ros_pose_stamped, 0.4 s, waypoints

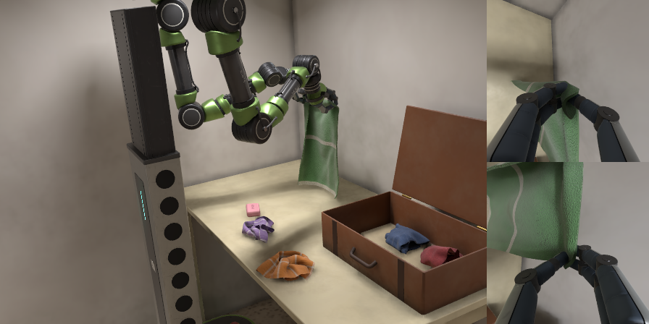R 605 -10 411, 80 32 -50, 47 19 86, 0, tips 0 -6 145, 12 7 148, -12 5 148. L 599 174 412, 58 28 -76, 81 -12 58, 0, tips 0 4 144, 12 -8 147, -12 -5 147. Base. Camera -469 -1557 815, 38 87 -31, 90 -43 -9
right_pose: {position: {x: 0.6050, y: -0.0098, z: 0.4111}, orientation: {x: 0.485, y: 0.718, z: 0.414, w: 0.279}}
right_gripper: {position: 0.0000}
right_thumb: {thumb_x: 0.0000, thumb_y: -0.0065, thumb_z: 0.1448}
right_index: {index_x: 0.0115, index_y: 0.0071, index_z: 0.1478}
right_middle: {middle_x: -0.0115, middle_y: 0.0051, middle_z: 0.1476}
left_pose: {position: {x: 0.5993, y: 0.1744, z: 0.4124}, orientation: {x: 0.673, y: 0.654, z: 0.327, w: 0.111}}
left_gripper: {position: 0.0000}
left_thumb: {thumb_x: 0.0000, thumb_y: 0.0041, thumb_z: 0.1443}
left_index: {index_x: 0.0115, index_y: -0.0079, index_z: 0.1471}
left_middle: {middle_x: -0.0115, middle_y: -0.0050, middle_z: 0.1465}
base: {forward: 0.0000, left: 0.0000, turn_left: 0.000}

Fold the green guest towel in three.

right_pose: {position: {x: 0.6046, y: -0.0121, z: 0.4116}, orientation: {x: 0.485, y: 0.718, z: 0.414, w: 0.280}}
right_gripper: {position: 0.0004}
right_thumb: {thumb_x: 0.0000, thumb_y: 0.0142, thumb_z: 0.1330}
right_index: {index_x: 0.0115, index_y: -0.0116, index_z: 0.1383}
right_middle: {middle_x: -0.0115, middle_y: -0.0137, middle_z: 0.1380}
left_pose: {position: {x: 0.5995, y: 0.1773, z: 0.4117}, orientation: {x: 0.673, y: 0.653, z: 0.330, w: 0.109}}
left_gripper: {position: 0.0001}
left_thumb: {thumb_x: 0.0000, thumb_y: -0.0181, thumb_z: 0.1310}
left_index: {index_x: 0.0115, index_y: 0.0110, index_z: 0.1376}
left_middle: {middle_x: -0.0115, middle_y: 0.0132, middle_z: 0.1372}
